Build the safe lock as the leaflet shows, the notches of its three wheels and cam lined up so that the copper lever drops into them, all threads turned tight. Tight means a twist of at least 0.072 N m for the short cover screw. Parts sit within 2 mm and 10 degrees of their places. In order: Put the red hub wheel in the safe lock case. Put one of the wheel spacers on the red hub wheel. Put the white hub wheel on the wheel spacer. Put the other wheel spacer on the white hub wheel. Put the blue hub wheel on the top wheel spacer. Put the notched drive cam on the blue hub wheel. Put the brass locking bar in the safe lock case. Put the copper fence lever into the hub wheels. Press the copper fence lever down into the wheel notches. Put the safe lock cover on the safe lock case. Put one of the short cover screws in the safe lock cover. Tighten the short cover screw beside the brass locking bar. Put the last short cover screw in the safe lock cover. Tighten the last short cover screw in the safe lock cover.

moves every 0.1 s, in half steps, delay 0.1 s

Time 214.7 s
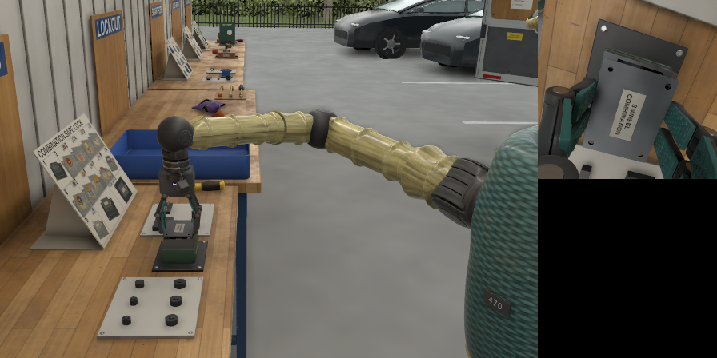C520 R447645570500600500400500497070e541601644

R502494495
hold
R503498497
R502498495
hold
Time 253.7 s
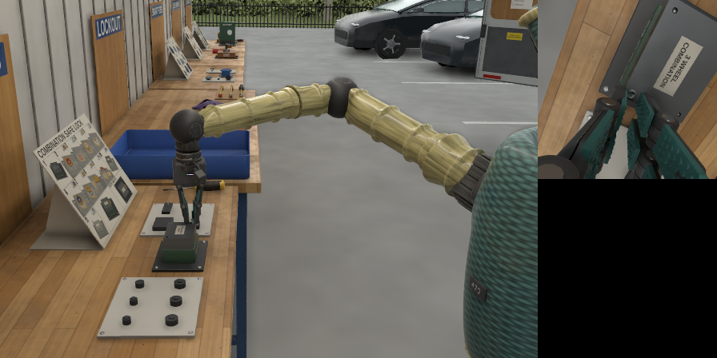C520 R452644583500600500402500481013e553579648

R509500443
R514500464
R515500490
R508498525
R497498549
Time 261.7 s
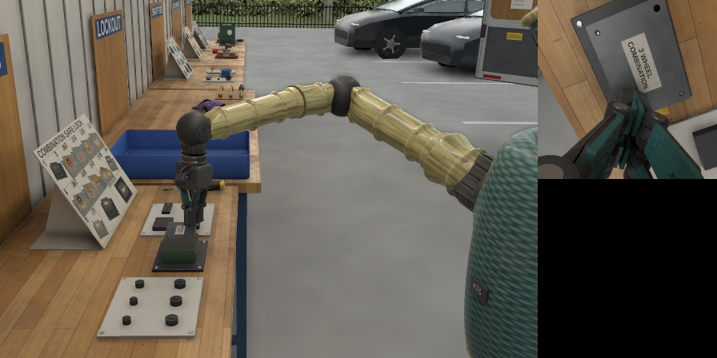C520 R454644579497600499419498559000e555579649

R512522521504504492510
R512504521504498492508
R508502522505472493500
R503504526506444495500
R499504524506430498500
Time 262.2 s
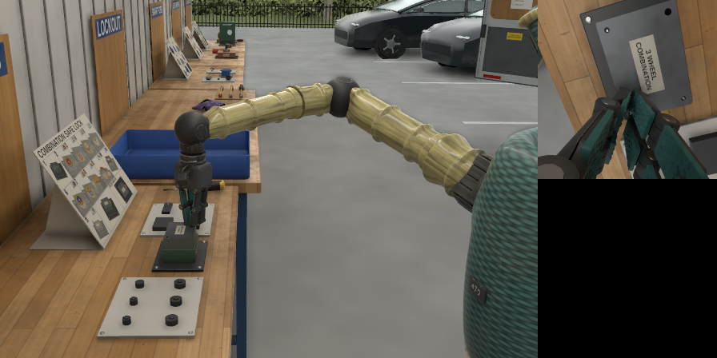C520 R454644579499600498411500546012e555579649

R497504524506428498500
R494504524506428498500
R491506523507434499500
R492506522506458500500
R494506524506486500500
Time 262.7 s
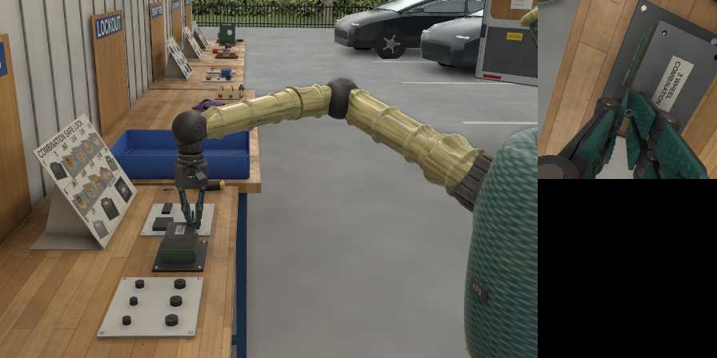C520 R454644580500600498401500483013e553581649

hold
hold
R485504531510502502500
R477504538511502501500
R480504530510502502500
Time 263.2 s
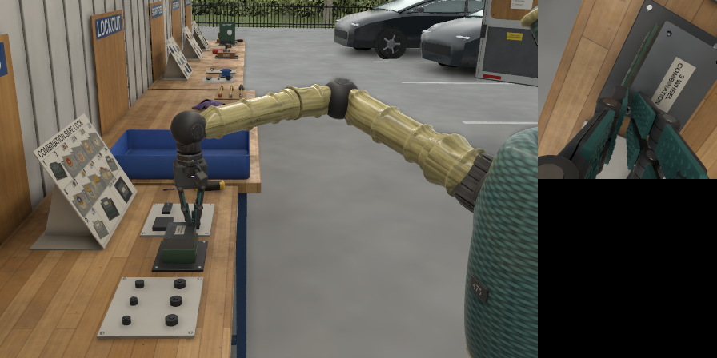C520 R453643581500600499402500480013e553581648

R494506502507500502496
R505504493
R510506497504500502494
R507506515
R499506530
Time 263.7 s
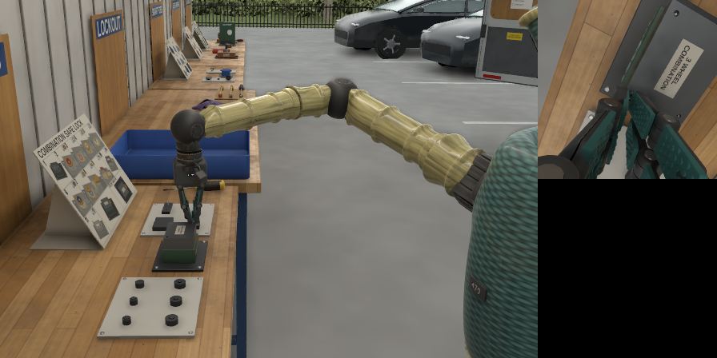C520 R453643584500600502402500480010e553580649

R492508528
R494508515
hold
hold
R502498499500500500489
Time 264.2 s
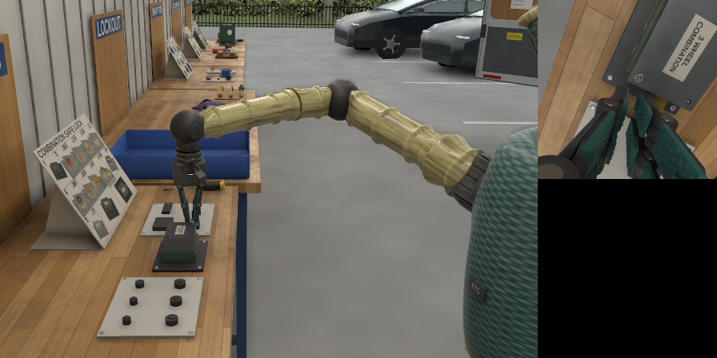C520 R452644588500600503402500480011e554581650

hold
hold
hold
R500504497
R502514499500512500500
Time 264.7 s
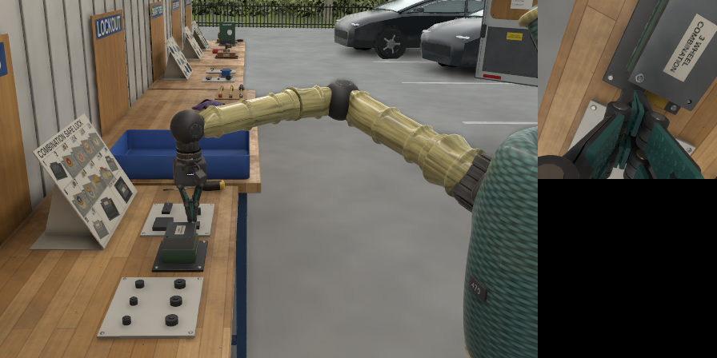C520 R452645589500600502402500480000e554581650

R504522499501526502500
R504520499501534502500
R506526500500536500500
R506528500500538500500
R504518499501538502500
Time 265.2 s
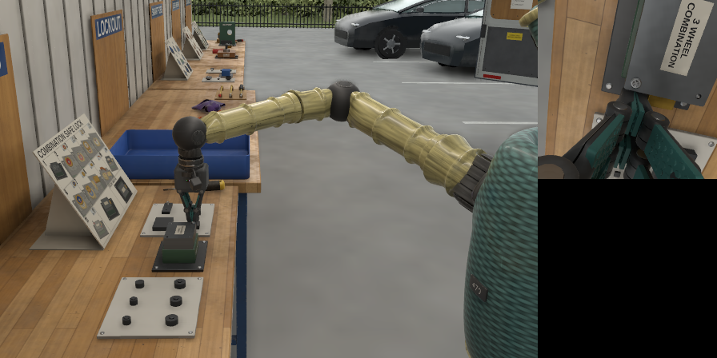C520 R453649589500600502400500503000e555583650

R502514499501538502500
R502516499500538500500
R500518500500538500500
R500522500501536502500
R499520498501536502500
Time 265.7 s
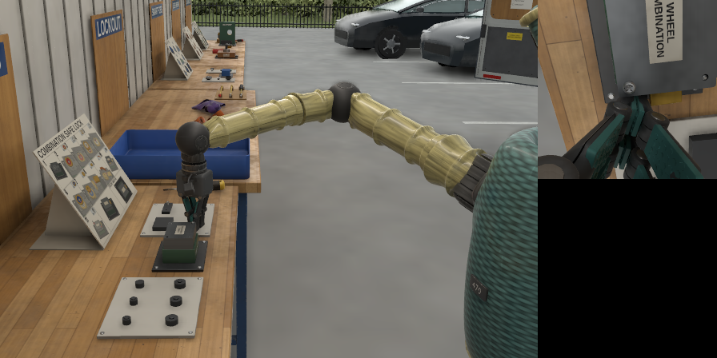C520 R455652588500600502409499540000e556584651

R497520497500538500500
R497518497502528499500
R499506496502512499500
hold
R502496496
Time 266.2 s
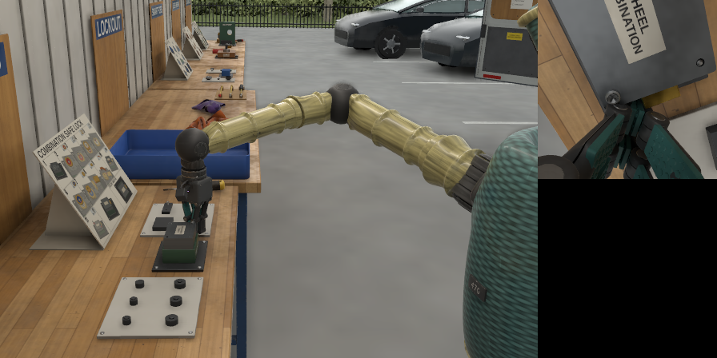C520 R454656588500600502420499560000e555584651

R500496497500500500514
R502462490
R506414476501498502500
R504410468501476502500
R500448472500446500500
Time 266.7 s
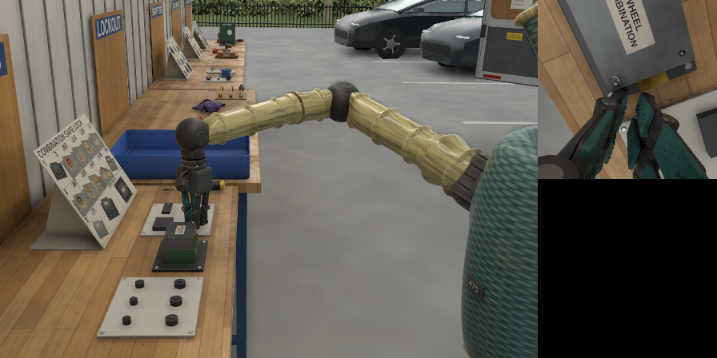C520 R455647589500600502419499559013e556582651

R492484475502430499500
R493496482503426497500
R494496490500426497500
R492498491499426498500e504506505
R494498492499448498500e505498503
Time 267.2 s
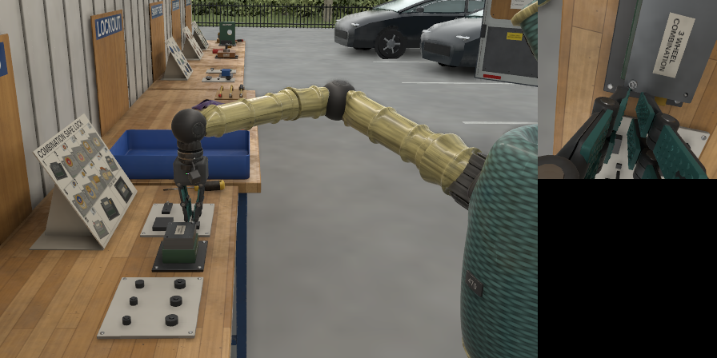C520 R453643586500600503400500498014e553580648

R497498497499478498500e508504506
R501502504
hold
hold
R496510508496500501500
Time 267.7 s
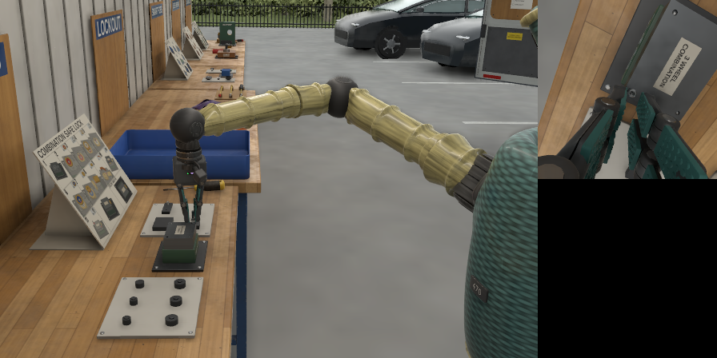C520 R452643585500600503402501481014e553580648

R495508491493500501500
R499506480
R502504472500500500497
R509504474500500500500
R517504486
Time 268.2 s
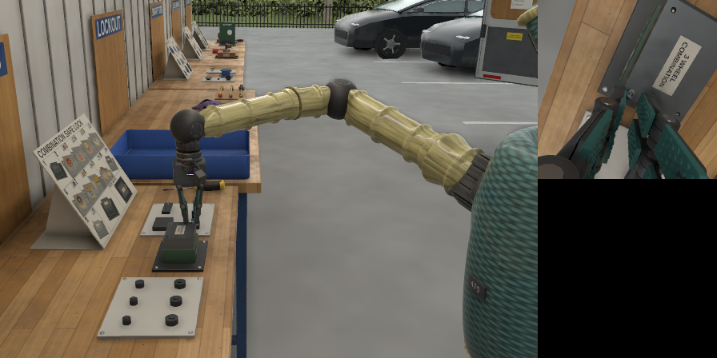C520 R452644584500600499402499481015e553580649

R513504510
R503504534
R497504537
R494504521
R497504500
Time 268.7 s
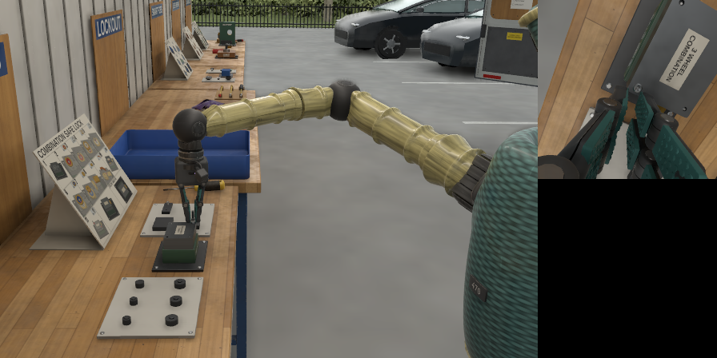C520 R453644587499600498402499481011e555582651

R500504484
R502508480502500499503
R501514486502500499503
hold
R501516492
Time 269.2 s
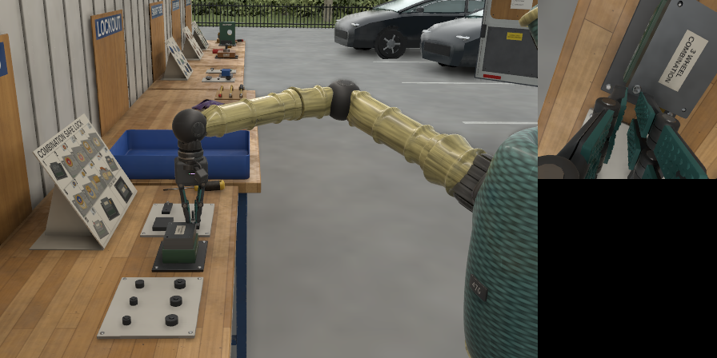C520 R453644586499600499402499482014e555582650

R499516490502498499500
hold
R501516492502500499497
R501516492502500499508
R500516494
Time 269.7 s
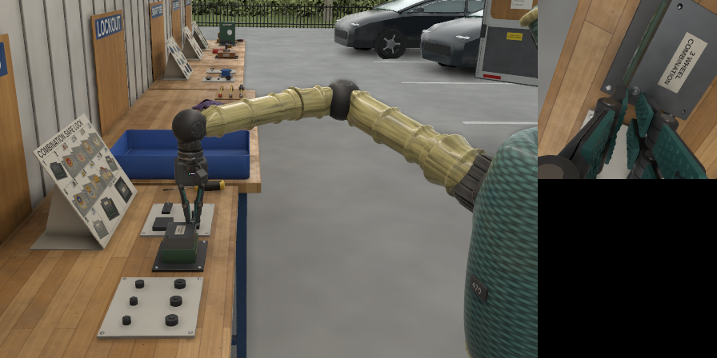C520 R453644585500600499402499481012e555582650

hold
hold
R500516494500500500494
R500522494500500500494
R500528494502500499494
R502532496
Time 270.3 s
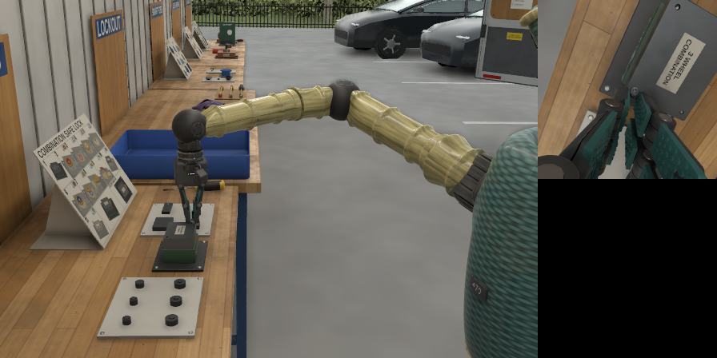C520 R452644585499600498402499481008e555582650

R502534496
R502536496
R503540495504504499500
R505544496504518499500
R506546495503530497500
